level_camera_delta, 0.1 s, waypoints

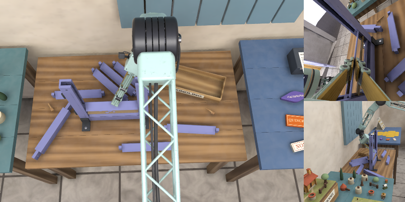R -166 1255 501, -48 61 -63, -3 71 71, 5. Camera 1428, 0 93 37, 100 0 0

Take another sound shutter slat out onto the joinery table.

R500488500501500500495
